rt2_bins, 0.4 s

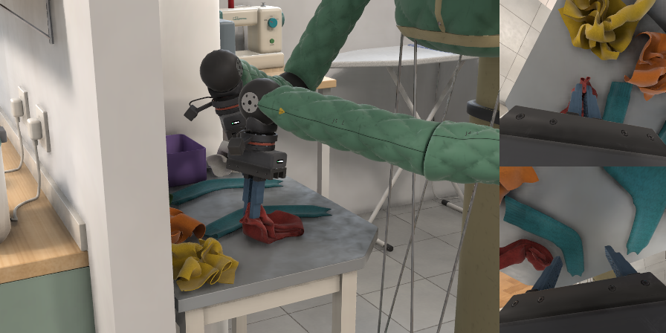R 562 -103 106, -19 7 -98, -29 -96 -1, 80. L 638 97 76, 15 6 -99, 38 -92 0, 5. Base. Camera 1179 1256 560, -40 -87 -30, -90 43 -2

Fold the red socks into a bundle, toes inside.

0 128 128 128 128 128 128 69 95 116 136 141 95 116 248 128 128 128
